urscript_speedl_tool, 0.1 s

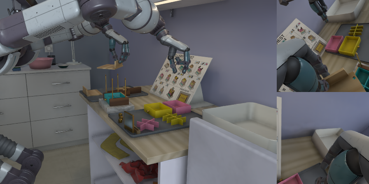R 197 167 1177, 5 100 -3, 88 -5 -48, 11, tips 22 36 153, 23 80 155, 9 54 93. L -107 141 1359, -1 100 -1, -98 -1 22, 0, tips 21 -47 153, 33 -67 155, 9 -68 154. Base. Camera 388, 0 23 97, 100 0 0

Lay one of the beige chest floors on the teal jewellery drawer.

speedl(in_tool([0.000, 0.000, 0.000, 0.00, 0.00, 0.00]), a=5) # right
rq_move(232) # right
set_thumb([0.000, 0.000, 0.000]) # right
set_index([0.000, 0.000, 0.000]) # right
set_middle([0.000, 0.000, 0.000]) # right
speedl(in_tool([0.118, -0.068, 0.042, 0.02, 0.00, -1.27]), a=5) # left
rq_move(255) # left
set_thumb([0.000, 0.000, 0.000]) # left
set_index([0.000, 0.000, 0.000]) # left
set_middle([0.000, 0.000, 0.000]) # left
set_base([0.000, 0.000, 0.00])
